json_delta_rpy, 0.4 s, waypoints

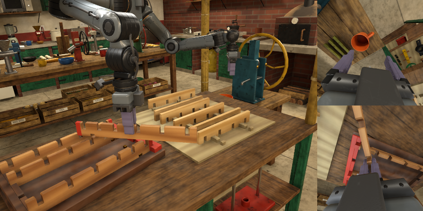R 220 -749 114, 0 0 -100, -8 -100 0, 11. L 607 117 68, 0 0 -100, 0 -100 0, 94. Base. Camera 423 -1372 435, -17 92 -36, 99 16 -6

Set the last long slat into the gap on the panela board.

{"right": {"position": {"x": -29.4, "y": -22.0, "z": 0.3}, "rotation": {"roll": 0.0, "pitch": 0.0, "yaw": -36.0}, "grip": 0.01}, "left": {"position": {"x": -0.1, "y": 0.2, "z": 0.2}}, "base": {"forward": -0.1, "left": 0.0, "turn_left": 0.0}}
